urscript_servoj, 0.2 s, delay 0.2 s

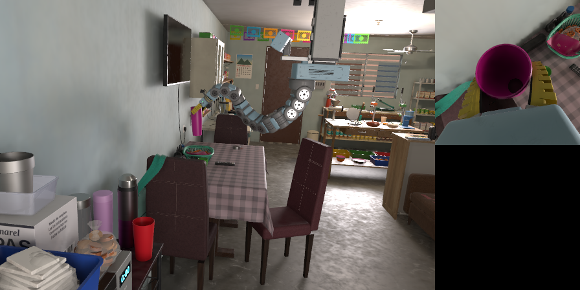R joints -9 18 30 25 40 -37 -154, 797 -180 1313, 63 -27 -73, -39 -92 0, 75. Torso joints 576. Base. Camera 378 2165 1629, 11 -97 -22, -99 -12 5
servoj([-0.1502, 0.3067, 0.5163, 0.4368, 0.6918, -0.6460, -2.6953])
rq_move(46)
set_torso([0.576])
set_base([0.000, 0.000, 0.0000])

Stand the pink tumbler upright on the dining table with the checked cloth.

rq_move(83)
set_base([0.000, -0.047, 0.0000])
